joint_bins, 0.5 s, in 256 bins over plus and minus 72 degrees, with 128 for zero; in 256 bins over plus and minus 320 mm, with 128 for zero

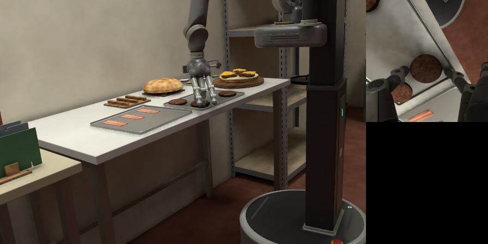R joints -35 41 7 126 -24 15 -76, 368 269 882, 0 0 -100, -67 75 0, 88, tips 0 -57 176, 30 125 157, 0 54 178, -30 125 157. Torso joints 882. Base. Camera -424 1677 1252, 51 -81 -28, -86 -51 -8

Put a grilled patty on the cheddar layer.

128 129 128 127 128 127 128 132 128 130 128 128 128 128 128 126 128 128 128 128 128 128 128 128
